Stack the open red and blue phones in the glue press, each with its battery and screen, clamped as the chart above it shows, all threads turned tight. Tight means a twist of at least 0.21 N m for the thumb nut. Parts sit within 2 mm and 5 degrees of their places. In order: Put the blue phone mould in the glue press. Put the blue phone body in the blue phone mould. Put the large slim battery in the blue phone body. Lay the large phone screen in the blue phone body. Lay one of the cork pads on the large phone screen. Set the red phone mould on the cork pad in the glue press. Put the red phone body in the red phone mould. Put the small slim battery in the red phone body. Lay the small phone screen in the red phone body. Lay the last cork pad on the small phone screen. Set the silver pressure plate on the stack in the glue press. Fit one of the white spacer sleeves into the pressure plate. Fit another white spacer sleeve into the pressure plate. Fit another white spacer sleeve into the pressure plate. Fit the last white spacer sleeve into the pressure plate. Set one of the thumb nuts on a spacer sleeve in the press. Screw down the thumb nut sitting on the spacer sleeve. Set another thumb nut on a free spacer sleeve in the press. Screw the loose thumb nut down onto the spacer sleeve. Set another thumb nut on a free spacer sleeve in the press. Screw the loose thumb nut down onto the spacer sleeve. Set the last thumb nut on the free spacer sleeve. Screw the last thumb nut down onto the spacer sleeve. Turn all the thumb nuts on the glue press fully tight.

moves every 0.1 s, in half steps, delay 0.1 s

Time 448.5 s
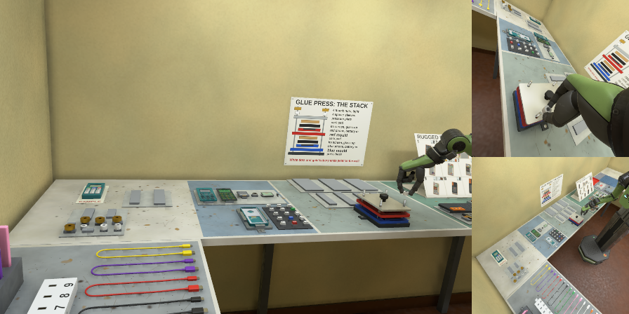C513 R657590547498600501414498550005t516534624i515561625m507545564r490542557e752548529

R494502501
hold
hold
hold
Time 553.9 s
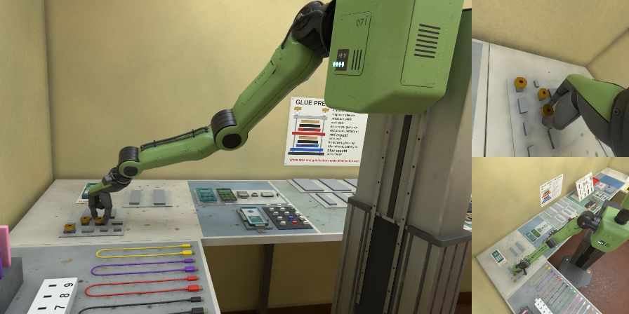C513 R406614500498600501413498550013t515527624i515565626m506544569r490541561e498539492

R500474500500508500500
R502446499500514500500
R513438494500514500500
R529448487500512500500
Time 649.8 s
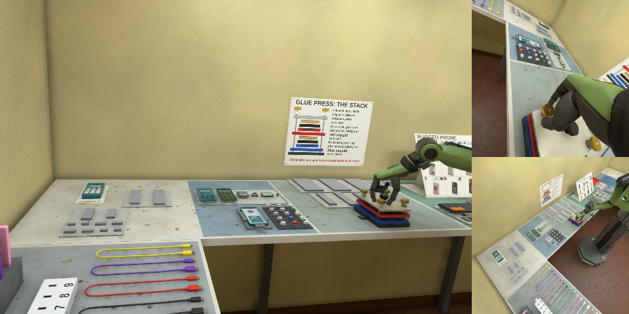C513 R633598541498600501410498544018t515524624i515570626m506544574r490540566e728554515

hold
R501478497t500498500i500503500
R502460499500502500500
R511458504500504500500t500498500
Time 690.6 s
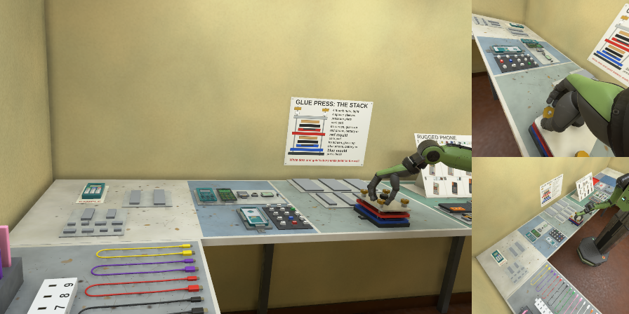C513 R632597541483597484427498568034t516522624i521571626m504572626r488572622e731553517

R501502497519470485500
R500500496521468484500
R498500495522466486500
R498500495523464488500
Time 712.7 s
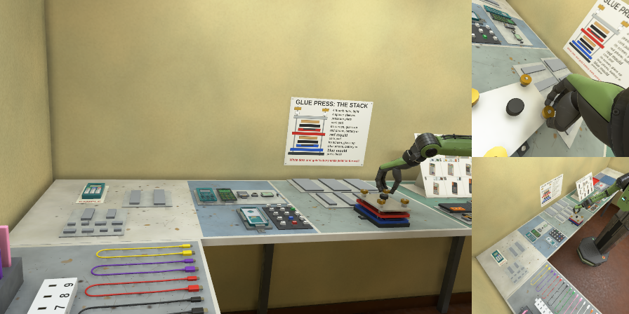C513 R649597571497600500438498578022t505526623i525564625m503563624r487561622e740540546

R497498499495510509500t507494501i499507501m500508501r500510500
R498500501495510509500t510495502i498505501r500509500
R500500500496508506500t511496502i497503501
R500500500497504503500t505500501i498501500
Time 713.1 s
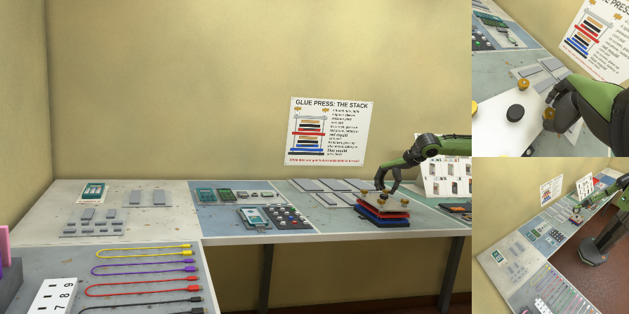C513 R648597571491600496443498582035t514520624i523571626m503570625r487571622e741539546

Rt501502500
hold
Ri499501500
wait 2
R504502498505490491500m501501500
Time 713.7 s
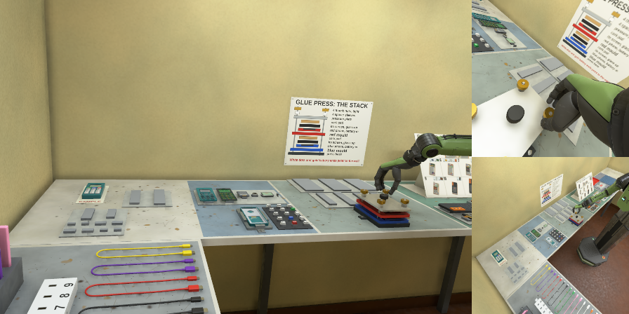C513 R648597571490599496444498583034t515522624i521571626m503571625r487572622e741539547

R506504499511480484500
R504504498514472483500
R500502496516468482500
R498500495516464482500
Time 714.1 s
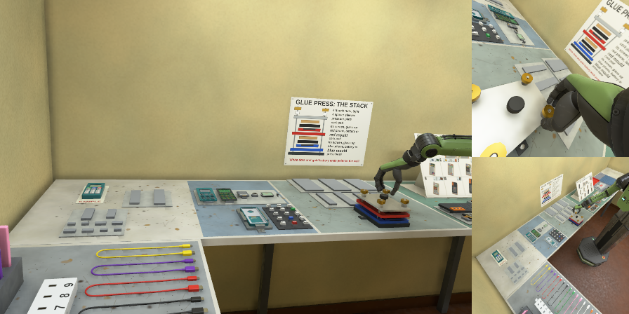C513 R650598571502600505429498570035t515522624i521571626m504572625r487572622e740540545

R498500496517462484500
R498500496518460487500
R500502496518458487500
R502502495521456488500
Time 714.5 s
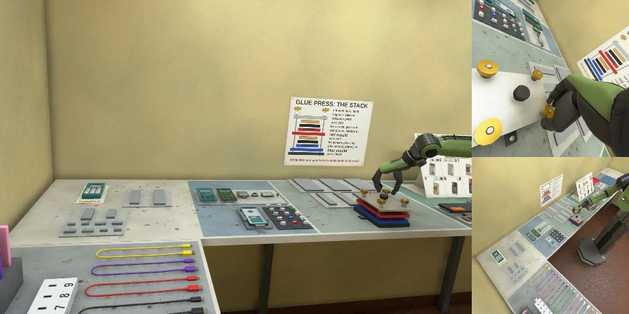C513 R650598571509597520412499547035t515522624i521571626m504572625r487572622e740541544

R502502495522454490500
R502500495524454494500
R502502495520458496500t500504500i500495500m500496500r500495500
R503502497513474499500t500505500i500494500m500495500r500494500
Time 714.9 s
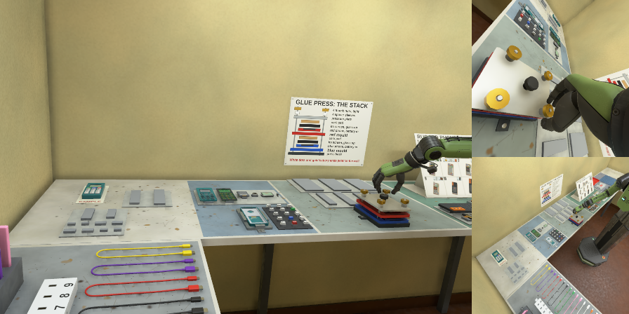C513 R650598571505592538401499515033t515523624i521571626m504571625r487571622e744539544

Ri500494500r500494500
Rt500504500i500494500m500495500r500494500
Rt500504500i500499499m500495500r500494500
Rt500499500i500500499m500495500r500494500
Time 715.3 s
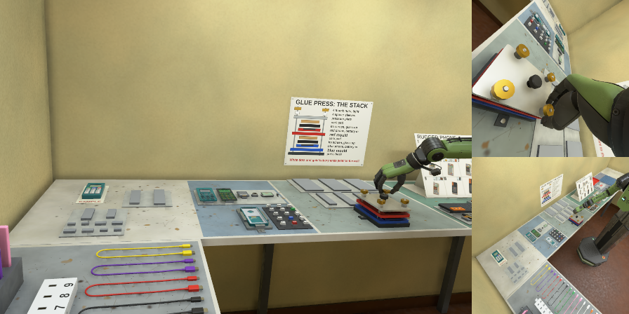C513 R650598570503591540401498511024t515527625i521566626m504565625r487563622e744539544

Rm500498500r500494500
Rt501515496i500488497m500496498r500498500
Rt502527491i499482495m500493497
Rt502525492m500493497
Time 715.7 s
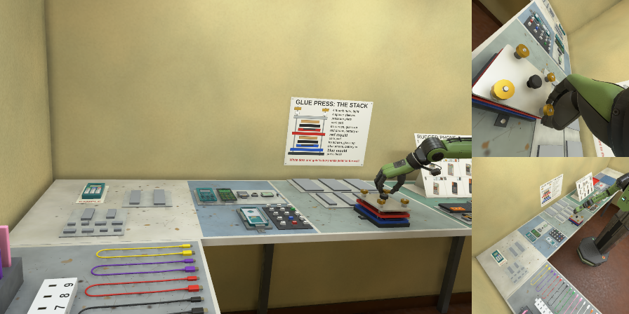C513 R650598570503592540401498511021t516529624i521565625m504563625r487558622e744539544

R500498500499502498500t502527490i499482495m500492497
R498498501496512500500i499482494
R496498502490522502500i499481494m501491496
R497498503486526504500t503527489
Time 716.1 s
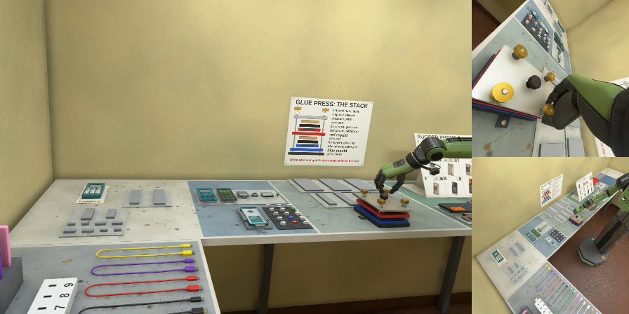C513 R650598570506593536402499519020t514530624i521565625m504563625r487559622e743540544

R499498503486528504500t504531487i499479493m501491496
R499498503486528504500t506535484i499478491m500490495
R496498502486528504500i498477491m500490496
R496498502487528506500t507528489i498481493m500493497
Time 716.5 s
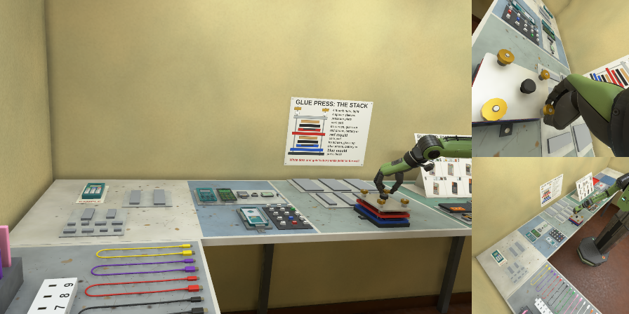C513 R650598570509596525408499539018t512530624i522564625m504562624r487559622e741541544

R498498501485530507500
R498498501486530508500t510532486i500479492m501493497
R496498502486528508500t511535484i498477491m501491497
R498496501487528510500t512537482i498477490
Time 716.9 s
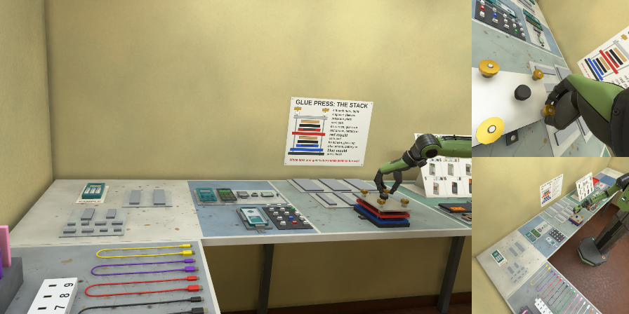C513 R650598571508599513418499558017t510531624i522563625m504562624r487559622e740541544

R498496501487530510500t513537482
R498496501486530513500t514536482
R496496502487528515500
R496496500491518510500t516536482i495477490
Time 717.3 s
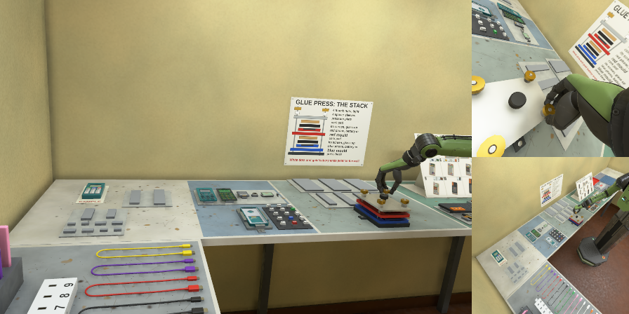C513 R650598571500600502432499574015t508532623i525562625m505562625r487559622e740540545

Rm500489495
Rt518535483
hold
Rt515527489i494480492m500493497
R490492498498504505500t505510497i497494498m500498499
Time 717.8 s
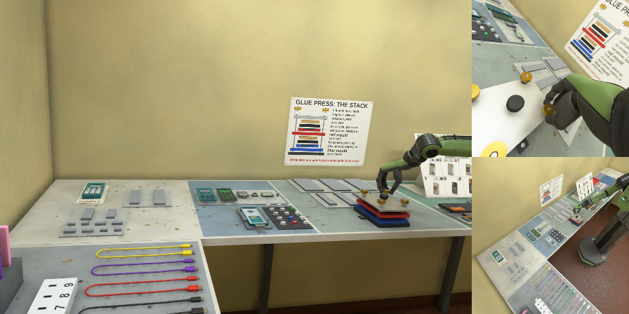C513 R650598571499600501435499576014t509533623i527562625m504561624r487559622e741540546

R488490499497508508500t499499500i500501500m500502501r500501500
R488492499495510509500t500498500i501502500m501503501r500503500
R492492497495510509500t501498500i502504500m501504500r500504500
R495496498493510510500t503499499i501505500m500505499r500505500
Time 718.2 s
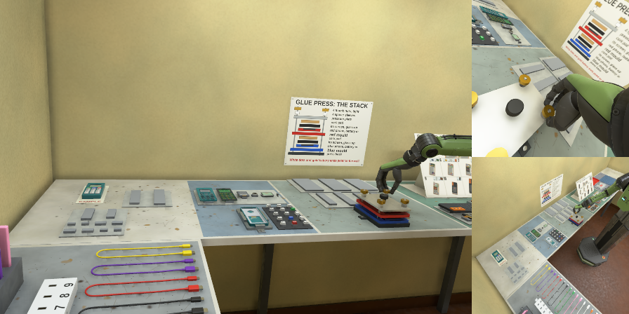C513 R649597571495600498440498580022t505527623i526563625m504564625r487561622e741540546

R498498501494512511500t507495500i498507500m500507500r500510500
R498500501493510510500t510495501r500509500
R500500500495508509500t510496501i497504500
Rt504499501i496501500
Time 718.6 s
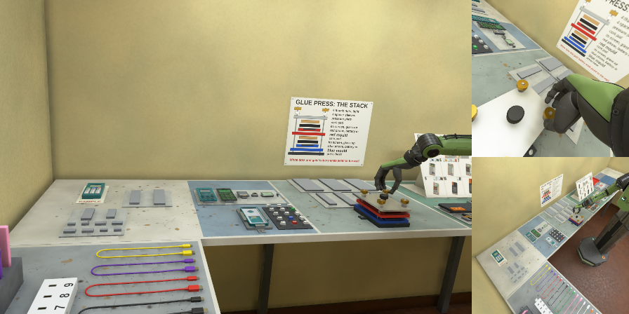C513 R648597571487599494446498584034t513522624i525570625m504570625r487570622e742538547

hold
R500500500500500500500
Rt499501500
hold
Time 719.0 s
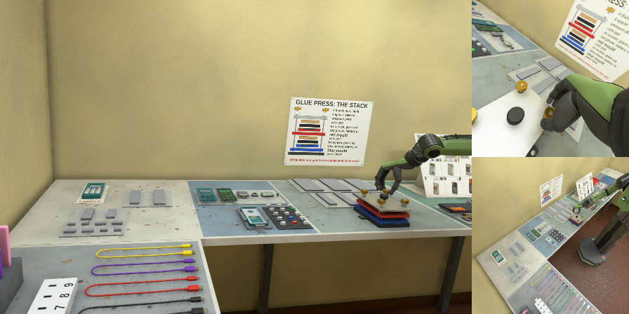C513 R649597571486599493447498585034t515522624i521571625m504571625r487572622e742538547

hold
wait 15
R497482499504498494500t500499500i500501500m500501500r500501500
R497466497508498488500
R498464495510494487500
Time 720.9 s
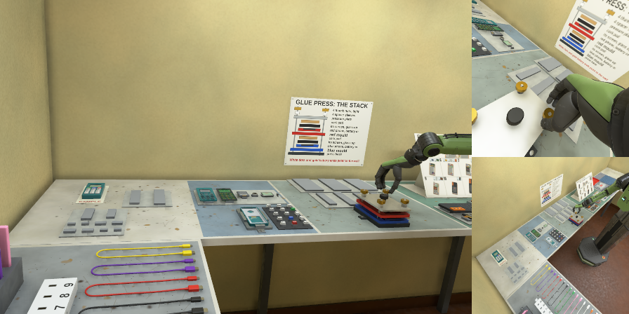C513 R648593571490599496446498584036t515521624i521571625m504572625r487572622e741538548

R500472491508490488500
R501482488507486490500
R502490484507484490500
R505494482505482491500
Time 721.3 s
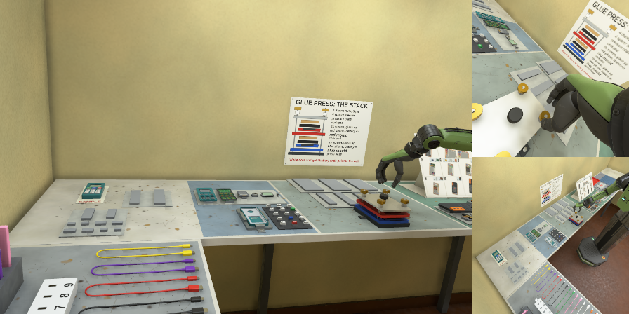C513 R649589569498600501438498579036t515521624i521572625m504572625r487573622e740539548

R504496480506480493500
R504500479506478493500
R505500476506476493500
R506500475506474495500
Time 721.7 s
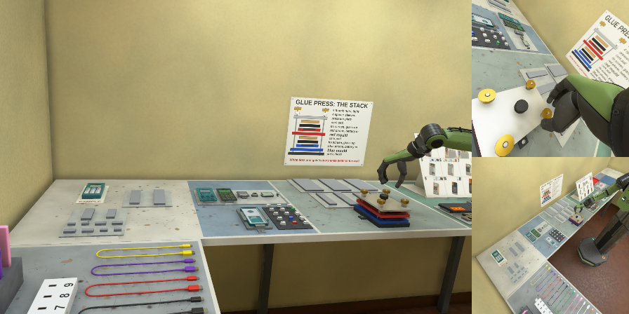C513 R650589565503600506427498568036t515521624i521572625m504572625r487573622e742540545

R506500473508472494500
R506500473510470493500
R507498471510470493500
R508500470508470494500
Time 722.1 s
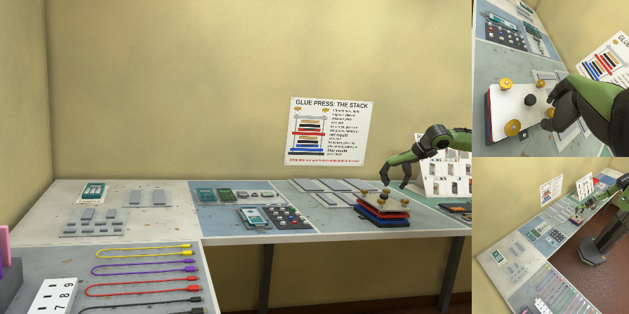C513 R651588559505599513414498550036t515521624i521572625m504572625r487573622e745540542

R507500473509472496500
R506500475509474496500
R506500475509476496500
R506500475507478497500
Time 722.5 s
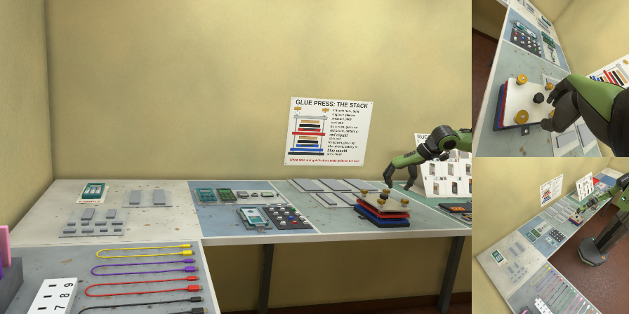C513 R653588554505598521405498532036t515521624i521572625m504572625r487573622e747540538

R505500478508478499500
R506500480508480499500
R507500482508482499500
R505500482505484498500
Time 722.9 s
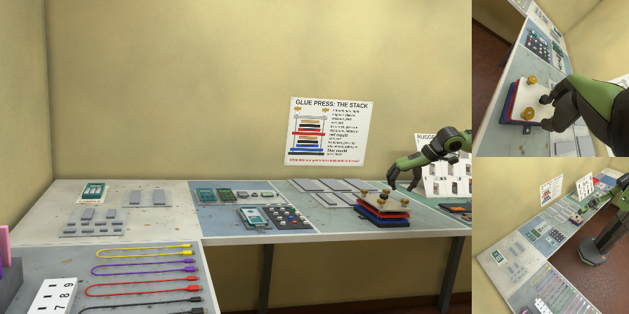C513 R654588550503596527402498517036t515521624i521572625m504572625r487573622e750539534

R505500482506484499500
R503500483506486499500
R504500485506488499500
R505500487506488499500
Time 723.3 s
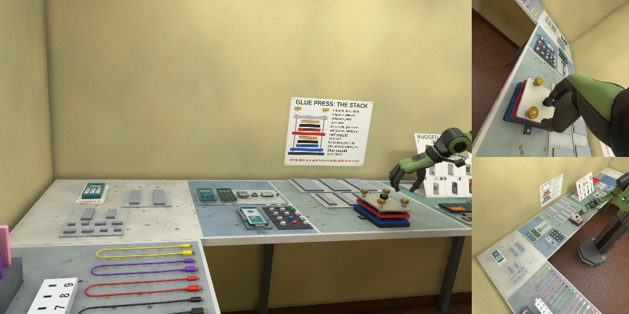C513 R655588547501595532400498507036t515521624i521572625m504572625r487573622e752539531

R504502489506488499500
R503506492506488499500
R503510492506488499500
R504516494506488499500
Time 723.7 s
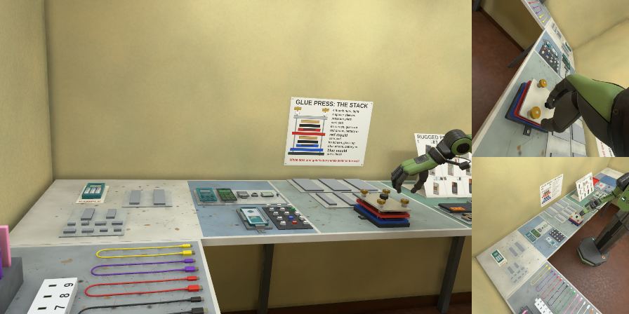C513 R655589546498593536400499497036t515521624i521572625m504572625r487573622e753539528

R503520497507488501500
R501524497507490501500
R499526498504492500500
R500528500
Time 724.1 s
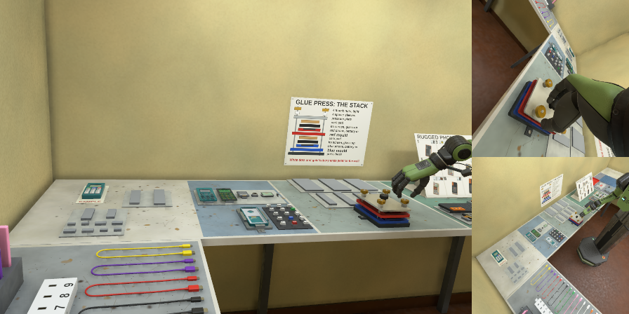C513 R655594545495591540401499490036t515521624i521572625m504572625r487573622e754540525

R500524500
R500514500
hold
hold
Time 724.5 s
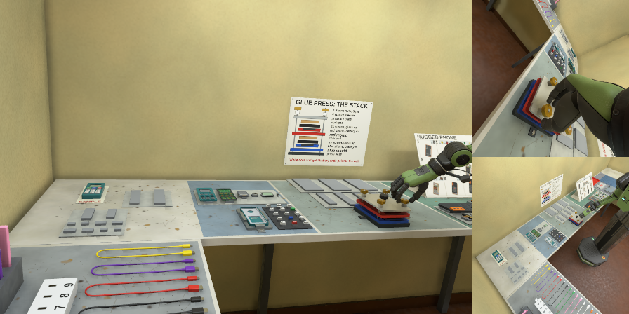C513 R655597545495591540401499490036t515521624i521572625m504572625r487573622e754540523

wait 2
R501504497500498500500t500503500r500499500
R503506497t501509499i499496500m500498500r500495500
Rt500505500i500496500m500496500r500494500
Rt500504500r500494500
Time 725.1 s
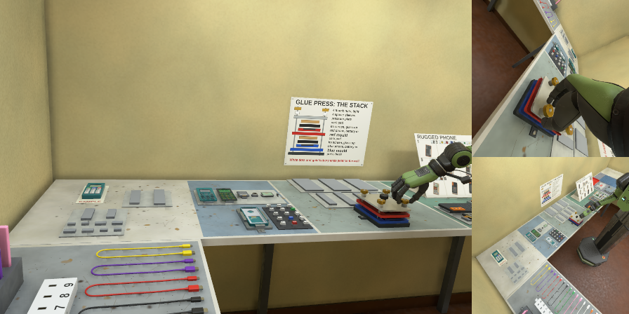C513 R656598545494591540401499489028t516527624i521569625m504570625r487569622e754540522

Rt499502500i500496500m500496500r500494499
Rt500503500i500496500m500496500r500494499
Ri500496500m500496500r500494500
Rt500498500i500501500m500496500r500495500
